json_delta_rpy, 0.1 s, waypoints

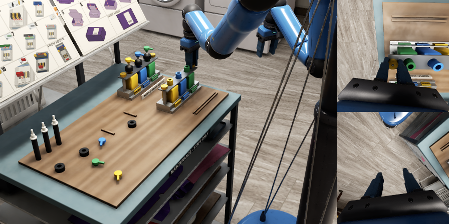R 300 -337 165, 14 -8 -99, 48 88 -1, 53. L 537 -133 127, 0 0 -100, 7 100 0, 24. Base. Camera -419 1220 941, 53 -66 -54, -79 -61 -3

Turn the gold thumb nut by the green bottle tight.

{"right": {"position": {"x": 0.0, "y": 0.1, "z": 0.0}}, "left": {"position": {"x": -0.1, "y": -0.7, "z": 0.7}, "rotation": {"roll": 0.0, "pitch": 0.0, "yaw": -27.5}, "grip": 0.15}, "base": {"forward": 0.2, "left": 0.2, "turn_left": 0.0}}
